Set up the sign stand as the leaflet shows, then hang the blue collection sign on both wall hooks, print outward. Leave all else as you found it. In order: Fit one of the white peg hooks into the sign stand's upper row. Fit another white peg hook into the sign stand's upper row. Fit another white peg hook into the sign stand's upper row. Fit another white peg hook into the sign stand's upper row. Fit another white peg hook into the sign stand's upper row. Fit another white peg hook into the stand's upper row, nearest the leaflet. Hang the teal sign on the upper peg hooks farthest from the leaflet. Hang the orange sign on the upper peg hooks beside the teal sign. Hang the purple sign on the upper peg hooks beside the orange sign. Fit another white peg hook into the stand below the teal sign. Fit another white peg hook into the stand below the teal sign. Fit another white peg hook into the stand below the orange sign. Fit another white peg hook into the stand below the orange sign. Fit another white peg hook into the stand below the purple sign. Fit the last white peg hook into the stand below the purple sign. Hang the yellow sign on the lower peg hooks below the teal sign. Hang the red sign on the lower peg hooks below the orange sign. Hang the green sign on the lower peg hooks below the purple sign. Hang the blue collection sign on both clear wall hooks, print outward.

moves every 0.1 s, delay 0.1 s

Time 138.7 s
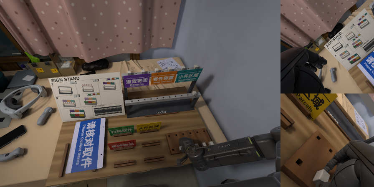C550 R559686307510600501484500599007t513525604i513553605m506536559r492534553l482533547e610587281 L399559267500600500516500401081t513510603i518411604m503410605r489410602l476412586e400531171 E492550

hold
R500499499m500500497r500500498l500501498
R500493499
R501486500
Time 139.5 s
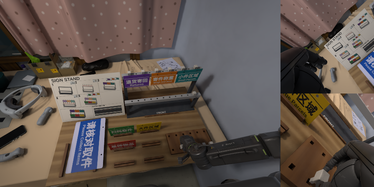C550 R559679307510600501484500599008t513525604i514552605m506537553r492534548l482535543e613583280 L399560267500600500516500401081t513510603i518411604m503410605r489410602l476412586e400531171 E492550

R507462537t502511497r499501499
R509465551
R511468559e503476510
R511468562
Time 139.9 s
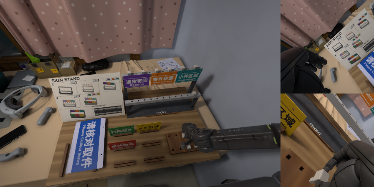C550 R561666321510600501484500599008t513525604i514552605m506537553r491535547l482535543e617575280 L399560267500600500516500401081t513510603i518411604m503410605r489410602l476412586e400531171 E492550

R511468562
R511468562
R511468561
R511468561e489485520
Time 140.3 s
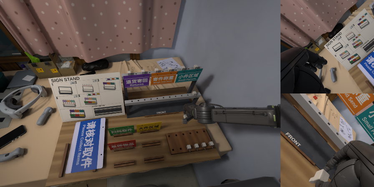C550 R565655343510600501484501599008t513525604i514552605m506537553r491535547l482535543e616568285 L399559267500600500516500401081t513510603i518411604m503410605r489410602l476412586e400531170 E492550

R509471562e485485524
R507475563
R502485560
R498495553
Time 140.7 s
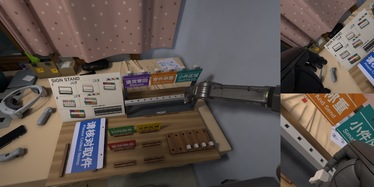C550 R567646365509600501484501599008t513525604i514552605m506537553r491535547l482535543e611563292 L399560267500600500516500401081t513510603i518411604m503410605r489410602l476412586e400531170 E492550

R496505538
R497511522
R499510508
hold
